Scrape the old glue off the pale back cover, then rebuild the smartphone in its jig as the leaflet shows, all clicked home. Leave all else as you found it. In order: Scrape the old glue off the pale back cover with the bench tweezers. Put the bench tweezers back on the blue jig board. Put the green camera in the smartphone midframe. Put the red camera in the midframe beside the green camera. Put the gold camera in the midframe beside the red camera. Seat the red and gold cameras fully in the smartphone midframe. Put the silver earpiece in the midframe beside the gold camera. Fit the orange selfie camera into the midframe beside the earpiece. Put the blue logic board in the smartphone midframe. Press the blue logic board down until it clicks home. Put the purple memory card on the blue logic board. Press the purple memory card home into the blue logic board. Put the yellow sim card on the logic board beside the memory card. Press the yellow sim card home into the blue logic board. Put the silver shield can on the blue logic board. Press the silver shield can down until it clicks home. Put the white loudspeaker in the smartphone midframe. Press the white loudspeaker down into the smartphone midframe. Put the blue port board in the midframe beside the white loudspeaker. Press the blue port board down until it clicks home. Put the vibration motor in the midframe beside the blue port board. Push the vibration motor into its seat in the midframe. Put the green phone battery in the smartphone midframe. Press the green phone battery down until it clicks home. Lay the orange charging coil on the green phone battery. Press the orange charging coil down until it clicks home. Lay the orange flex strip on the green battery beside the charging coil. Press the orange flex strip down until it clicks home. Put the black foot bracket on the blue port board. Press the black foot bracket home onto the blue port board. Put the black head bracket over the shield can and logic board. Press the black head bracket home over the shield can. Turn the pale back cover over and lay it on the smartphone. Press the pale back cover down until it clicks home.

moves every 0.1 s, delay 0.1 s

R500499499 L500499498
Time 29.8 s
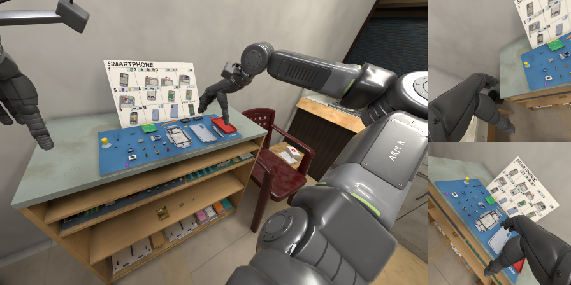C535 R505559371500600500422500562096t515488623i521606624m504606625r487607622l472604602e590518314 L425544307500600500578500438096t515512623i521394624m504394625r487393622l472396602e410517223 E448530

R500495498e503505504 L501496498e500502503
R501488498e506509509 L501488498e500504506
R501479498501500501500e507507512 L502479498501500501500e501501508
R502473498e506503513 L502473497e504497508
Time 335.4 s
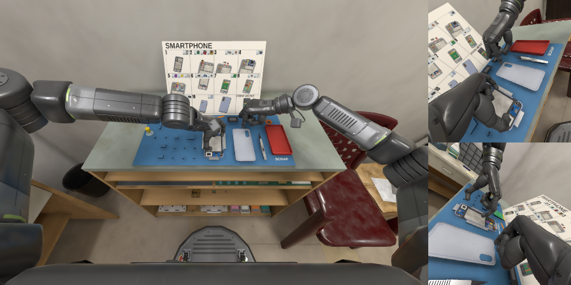C552 R528609354467594509409466524000t521545580i518548625m506544575r490540566l477539560e613576285 L500611335516598487445499417044t515494621i515412622m507457574r490459564l478460558e403544304 E500550

L485499517502491503500t501507502i500492502
L485499517502491503500t499503500i500496500l501501501
L486499517501492503500t499501500e501496500
L486499516501492503500e501496500
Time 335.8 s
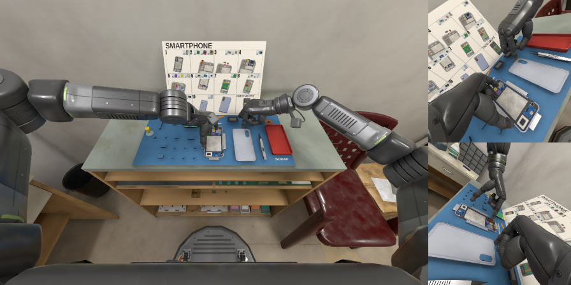C552 R528609354467594509409466524000t521545580i518548625m506544575r490540566l477539560e613576285 L494611343514599492456498410059t516504625i515402626m507457574r490459565l479461559e402543304 E500550

L486499517501491503500e501495500
L486499517502491503500
L486498517502491503500
L486499516502491503500
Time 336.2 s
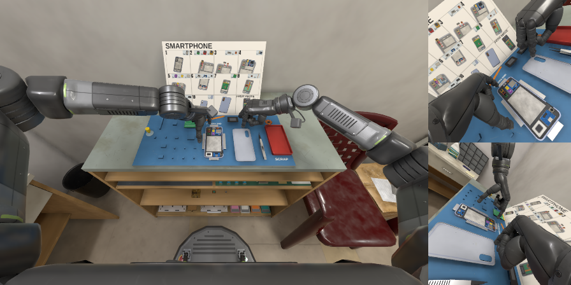C552 R529609354467594509409466524000t521545580i518548625m506544575r490540566l477539560e613576285 L489611350511599494467498406061t515505625i515402625m507457574r490459566l479461560e403542304 E500550

L486499517502491503500
L486499517501491503500
L486499517501491503500
L486499517502491503500
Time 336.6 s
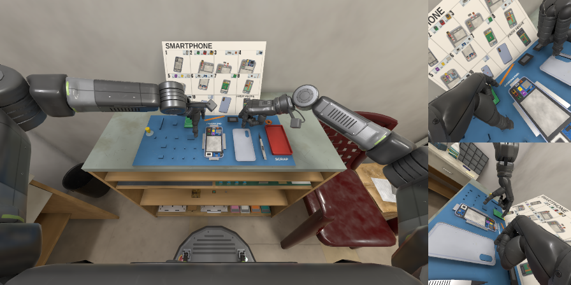C552 R529609354467594509409466524000t521545580i518548625m506544575r490540566l477539560e613576285 L483611357507600497479499402061t515505625i515401625m507457574r490459566l479461560e403542304 E500550

L486499517502491503500
L485499517502491503500
L486499517501491503500e504498502
L486499517501491503500e507496503
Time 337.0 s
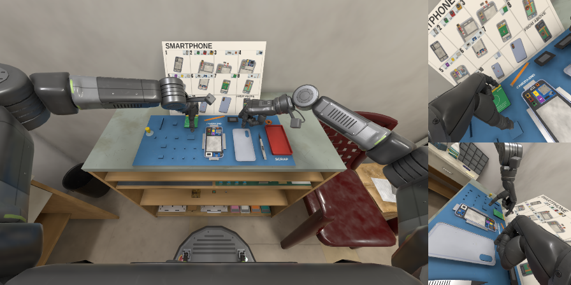C552 R528609354467594509409466524000t521545580i518548625m506544575r490540566l477539560e613576285 L478611364503600500491500400061t515505625i515401625m507457574r490459566l479461560e405542305 E500550

L487501516501491503500
L490506511502494502500
L494515505501497501500
L497512502
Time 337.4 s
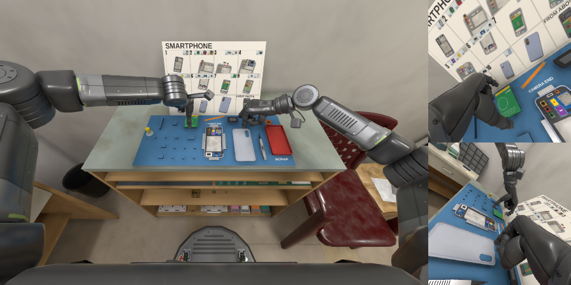C552 R528609354467594509409466524000t521545580i518548625m506544575r490540566l477539560e613576285 L473613370500600501501501400061t515505625i515401625m507457574r490459566l479461560e407542306 E500550

hold
hold
L500498498
hold
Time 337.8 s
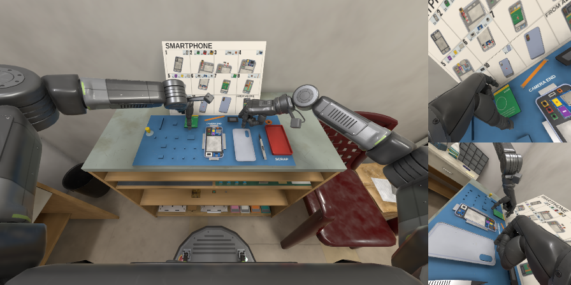C552 R528609354467594509409466524000t521545580i518548625m506544575r490540566l477539560e613576285 L473616371500600501501501400061t515505625i515401625m507457574r490459566l479461560e407544306 E500550

hold
hold
R492499489
R483499478
R475499467
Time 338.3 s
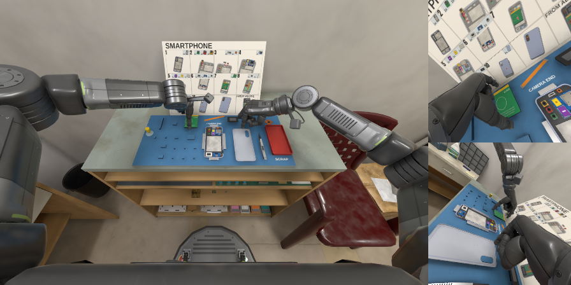C552 R527609352467594509409466524000t521545580i518548625m506544575r490540566l477539560e613576284 L473615371500600501501501400061t515505625i515401625m507457574r490459566l479461560e407544306 E500550

R470499461
R468499458
R468499458
R471500463
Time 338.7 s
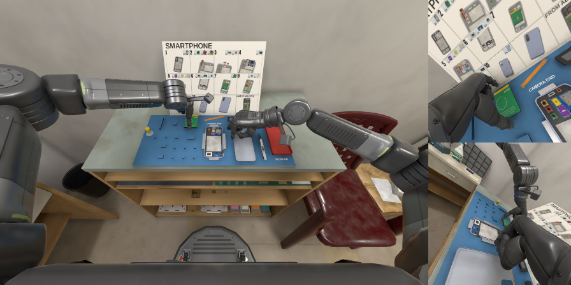C552 R515609337467594509409466524000t521545580i518548625m506544575r490540566l477539560e615576283 L473615371500600502501502400061t515505625i515401625m507457574r490459566l479461560e407544306 E500550

R475503468
R484509479
R492515488
R497519496
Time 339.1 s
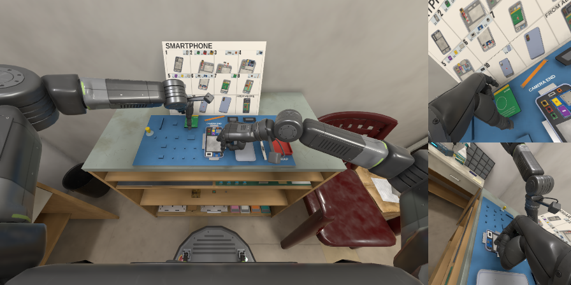C552 R507611326467594509409466525000t521545580i518548625m506544575r490540566l477539560e615577283 L473615371500600501501501400061t515505625i515401625m507457574r490459566l479461560e408544307 E500550

R499518498e499505500
R500513500
R500507501
R499502501
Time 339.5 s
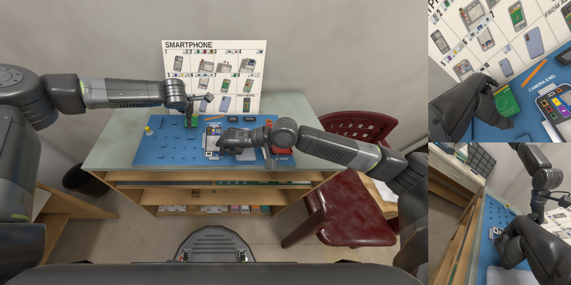C552 R507617326467594509409466524000t521545580i518548625m506544575r490540566l477539560e614578282 L473615370500600501501501400061t515505625i515401625m507457574r490459566l479461560e407543306 E500550

R499500501
R500499502
R500499503
R500499503i499500500
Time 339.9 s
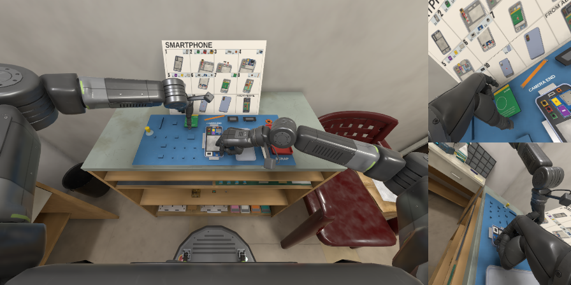C552 R507618327467594509409466524000t521545580i518548625m506544575r490540566l477539560e614579283 L473615370500600502501502400061t515505625i515401625m507457574r490459566l479461560e407543306 E500550

R500498503
R500493502
R500488499
R500489498
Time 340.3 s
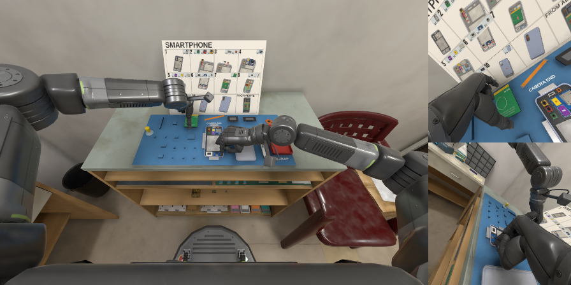C552 R507616328467594509409466524000t521545580i517548625m506544575r490540566l477539560e613579283 L473615370500600501501501400061t515505625i515401625m507457574r490459566l479461560e407543306 E500550

R500495498
hold
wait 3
L500502500
L501505500
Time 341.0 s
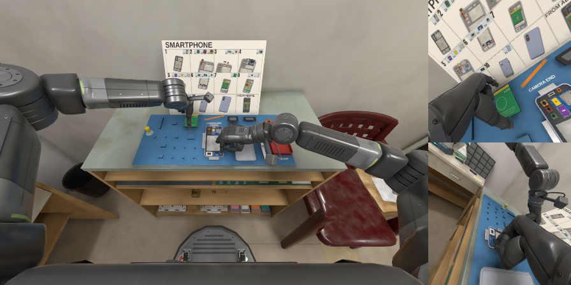C552 R507615328467594509409466524000t521545580i517548625m506544575r490540566l477539560e614578283 L473615370500600501501501400061t515505625i515401625m507457574r490459566l479461560e407543306 E500550

L501507500
L500506500
hold
L499501499
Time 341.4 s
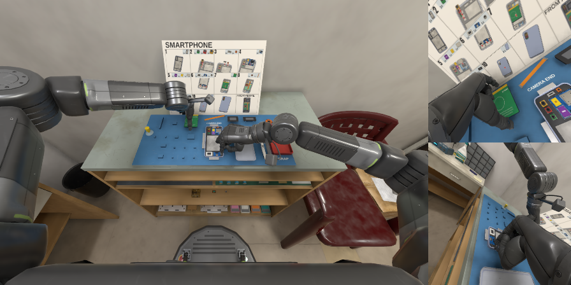C552 R507615328467594509409466524000t521545580i517548625m506544575r490540566l477539560e614578283 L473617371500600501501501400061t515505625i515401625m507457574r490459566l479461560e408545307 E500550

hold
Lt500496500i500505500
L500499499
Lt500496500i500504500
Lt500496500i500504500
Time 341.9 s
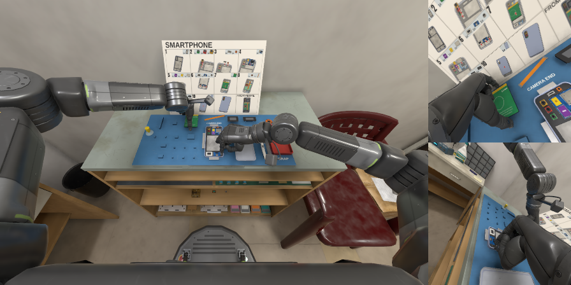C552 R507615328467594509409466524000t521545580i517548625m506544575r490540566l477539560e614578283 L473618371500600501501501400055t515501625i515406626m507457574r490459566l479461560e408545307 E500550

Lt500496500i500505498
Lt500496499i500504497
Lt500498500i500502500
Lt500493501i500505502m500500498r500500499l500500498
Lt500492501i500508503m500500497r500500497
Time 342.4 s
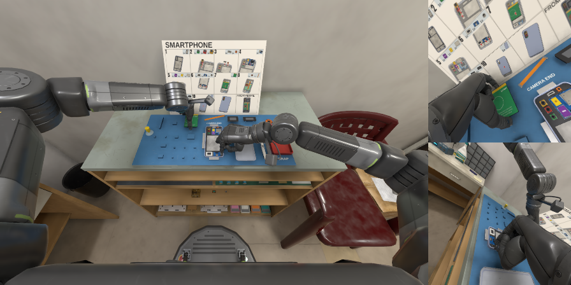C552 R507615328467594509409466524000t521545580i517548625m506544575r490540566l477539560e614578283 L473618371500600501501501400051t515499624i515409623m507457574r490459566l479461560e408545307 E500550

Lm500500497l501500497
Lt500490500i501511500m500500497r500500497
Lm500500497r500500497l501499497
Lm500500497
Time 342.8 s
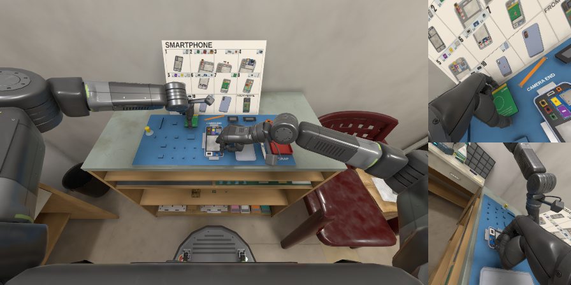C552 R507615328467594509409466524000t521545580i517548625m506544575r490540566l477539560e614578283 L473618371500600501501501400050t515498624i515410625m507457570r490460562l479461557e408545307 E500550

Li500509500m500500497r500500497l500500498
Lm500500497r500500497l500500498
R500497499 L500496499
R500488499 L501486497m500500497r500499497l500499498e500491499
R501479501 L505477493501499501500e502484499
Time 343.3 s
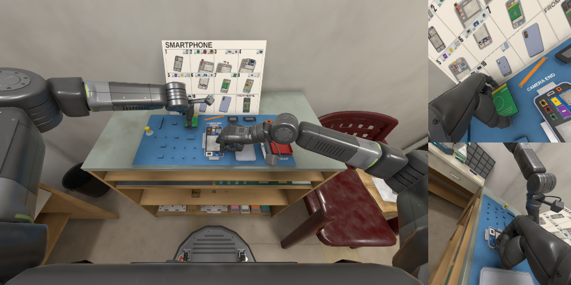C552 R507615328467594509409466524000t521545580i517548625m506544575r490540566l477539560e614578283 L473618371500600501501501400050t515498624i515410625m507456566r490460559l479460553e408545307 E500550

R509478511 L517479479501500504500e512483503
R519485523 L531490464500500507500m500499499r499499499l500499499e523488508
R529492534 L540496455500500508500e532491511
R533497539 L542500453499500509500e538494512
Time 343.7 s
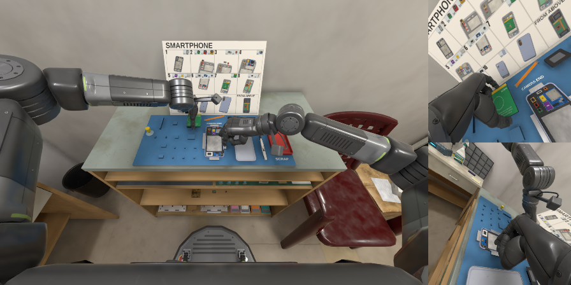C552 R511608332467594509409466524000t521545580i517548625m506544575r490540566l477539560e615574284 L480611364495600502501502400050t515498624i515410625m507456564r490459557l479459552e412540308 E500550

R534498541 L540499454500500509500e543493511
R531499538 L537500457500500508500e545493509
R525502530 L527503468500500506500
R517502521 L516506480
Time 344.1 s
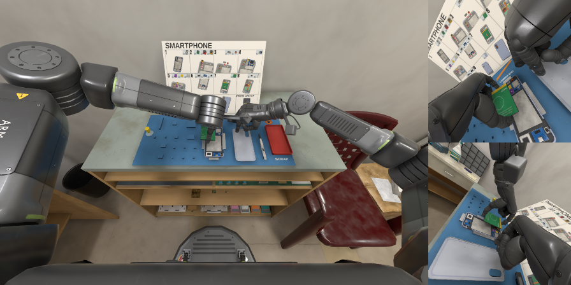C552 R523607348467594509409465524000t521545580i517548625m506544575r490540566l477539560e614575284 L494612346484599503501503400050t515498624i515410625m507456563r490458556l478459551e428537312 E500550

R508502511 L506511490499500501500
R502500504 L501513496
L499509499
hold
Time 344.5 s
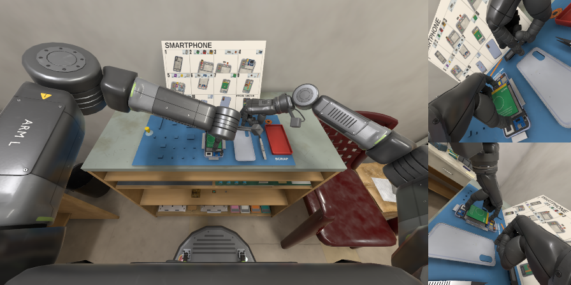C552 R528608354467594509409466524000t521545580i517548625m506544575r490540566l477539560e613576285 L499615341481598502501502400050t515498624i515410625m507456563r490458556l478459551e434539313 E500550

hold
hold
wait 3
R498498499
hold
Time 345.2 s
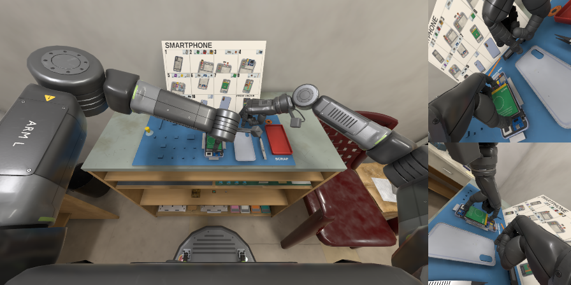C552 R528608354467594509409466524000t521545580i517548625m506544575r490540566l477539560e613576285 L499617341481598502501502400050t515498624i515410625m507456563r490458556l478459551e434540313 E500550

hold
R498499499
hold
hold
L499499499
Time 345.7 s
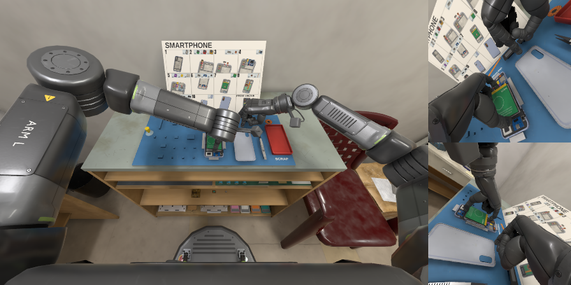C552 R528608354467594509409466524000t521545580i517548625m506544575r490540566l477539560e613576285 L499617341481598502501502400050t515498624i515410625m507456563r490458556l478459551e434540313 E500550

L499500499
L499501499
L499502499t500493501i501507501r500499499
Lt500498500i500502500r500499500
Lt500501500i500499500r500501500
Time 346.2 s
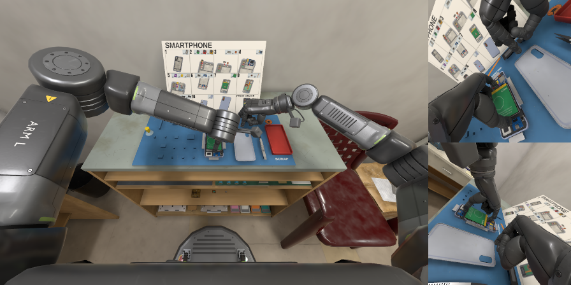C552 R528608354467594509409466524000t521545580i517548625m506544575r490540566l477539560e613576285 L499617341481598502501502400051t515498624i515409625m507456563r490458556l478459551e434540314 E500550

Lt500501500i500499500r500501500
Lt500502500i500498500
Lt500502500i500498500
Lt500505500i500495500m500500502r500500502l500501501
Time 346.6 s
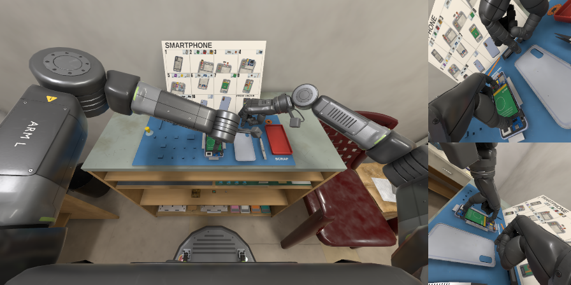C552 R528608354467594509409466524000t521545580i517548625m506544575r490540566l477539560e613576285 L499618341481598502501502400054t515500624i515407625m507456563r490459556l478459551e434540314 E500550

Lt500504500m500501506r500499504
Lt500502500m500500506r500501504l501502505
Lm500500506r500501503l501501504
R497499498 L499497499m500500506r500503504
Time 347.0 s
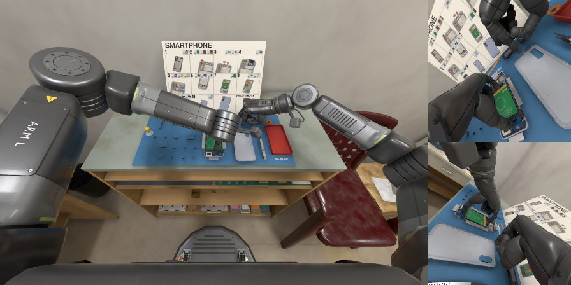C552 R528608354467594509409466524000t521545580i517548625m506544575r490540566l477539560e613576285 L499617341481598502501502400060t515504624i515403625m507456569r490459560l478460554e434540314 E500550

R487499494 L498487499l500500502
R475499489 L494477500500502500500r500501503
R461498482e495501505 L478478502499510499500l500500502e467484492
R454498479e488499512 L460488503498519497500e441488485
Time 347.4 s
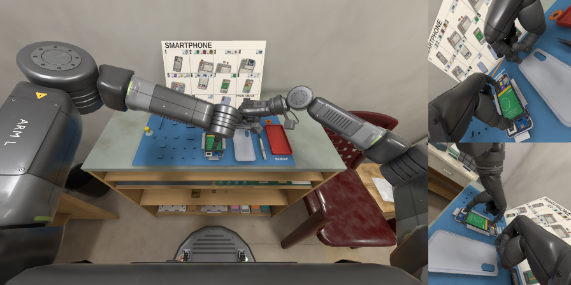C552 R521608351467594509409466524000t521545580i517548625m506544575r490540566l477539560e611576286 L497612341481598502499502400059t515504624i515403625m507456574r490461564l478461557e432538313 E500550

R449498477e485498515 L446495505497525496500r500499501l500500502e422495475
R451500479e483499516 L442498505497528495500r500499501e418501466
R463505483 L442499506496529495500r500499501e422502458
R477510489 L442499506496529495500r500499501l501500501e432504454
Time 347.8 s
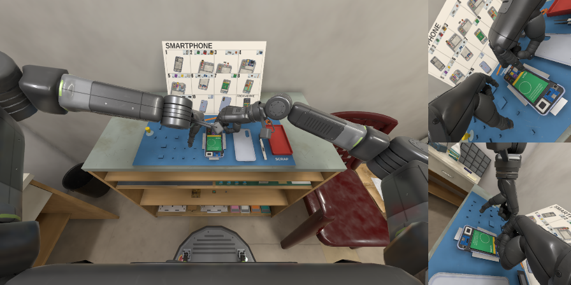C552 R503609343467594509409466524000t521545580i517548625m506544575r490540566l477539560e607575292 L478611344487599504465499406059t515504624i515403625m507456574r490460565l478461559e407535304 E500550

R490514494 L448498505497526496500e447503457
R497514497 L453499505498524496500e461497462
R501512499 L456499505498523497500
R502507500 L458498506498521497500e476511474
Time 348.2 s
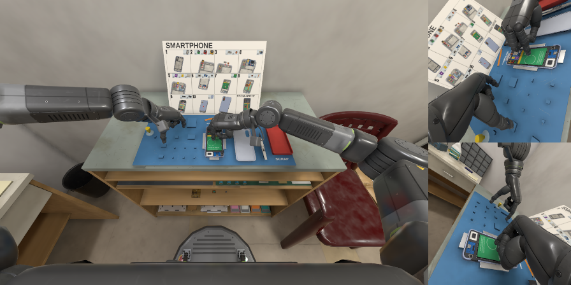C552 R499614341467594509409466524000t521545580i517548625m506544575r490540566l477539560e604578293 L458611346494600503435498424059t515504624i515403625m507456574r490460566l479461560e384536288 E500550

L459498506498521497500e477525477
R500499499 L463501504498519497500e483526482
L467503503498517497500e489522488
L479503501499512498500
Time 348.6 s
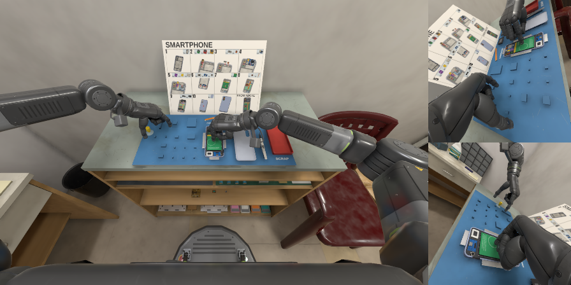C552 R499615341467594509409466524000t521545580i517548625m506544575r490540566l477539560e604579293 L443610348499600501418500443059t515504624i515403625m507456574r490460566l479461560e375542278 E500550

hold
hold
hold
hold
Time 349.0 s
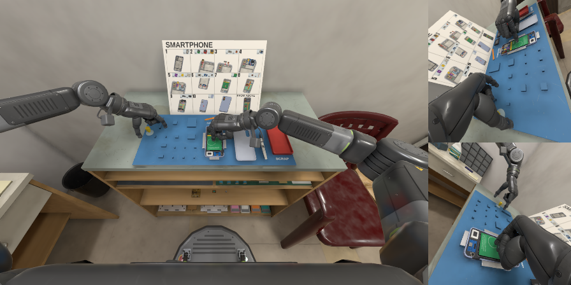C552 R499615341467594509409466524000t521545580i517548625m506544575r490540566l477539560e604579293 L439611349501600500413501450059t515504624i515403625m507456574r490460566l479461560e374546276 E500550

hold
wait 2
R502499499
L502498499
R502499499
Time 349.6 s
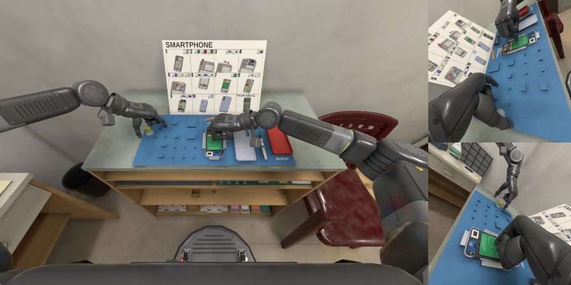C552 R499615341467594509409466524000t521545580i517548625m506544575r490540566l477539560e604579293 L439611349500600500413500450059t515504624i515403625m507456574r490460566l479461560e374546276 E500550

hold
hold
R501500499
R501504500
R500508501
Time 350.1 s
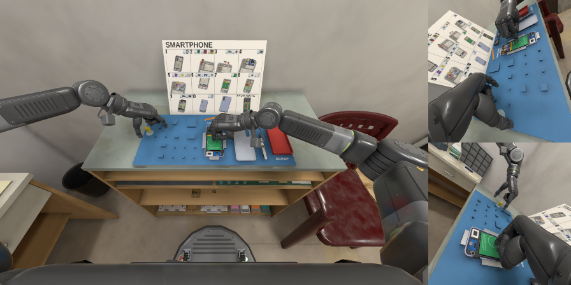C552 R500615341467594509409466524000t521545580i517548625m506544575r490540566l477539560e604579293 L439611349500600500413500450059t515504624i515403625m507456574r490460566l479461560e374545277 E500550

R500509500
R500508499
R501510498
R501512498
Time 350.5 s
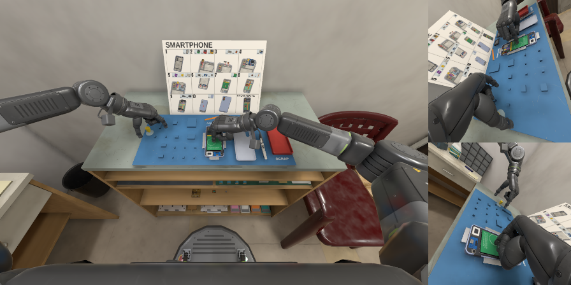C552 R499617342467594509409465524000t521545580i517548625m506544575r490540566l477539560e604580293 L439611349500600500413500450059t515504624i515403625m507456574r490460566l479461560e374545277 E500550

R501512498499500499500
R501512498 L500500500
L500500500
hold
hold
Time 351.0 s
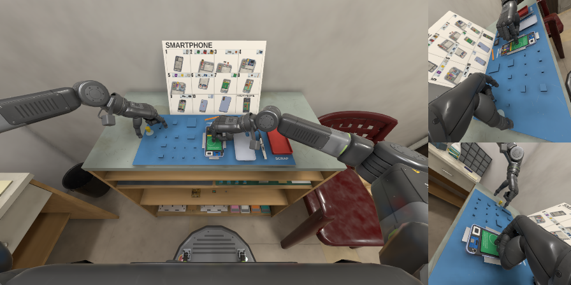C552 R499618342466593510410464524000t521545580i517548625m506544575r490540566l477539560e604581293 L439611349500600500413500450059t515504624i515403625m507456574r490460566l479461560e374546277 E500550

R501511499
R500506499
R500501499
R500496499i500499500
R500491499
R500483499
